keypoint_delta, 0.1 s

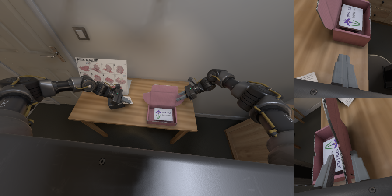R 223 629 410, -80 59 -12, 8 31 95, 30. L -129 631 378, 76 64 -7, -10 0 -100, 0. Base. Head 6 57. Camera 1560, 0 84 55, 100 0 0

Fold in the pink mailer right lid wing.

R467504502502508529497490473 L500500501 B500500500 E499500
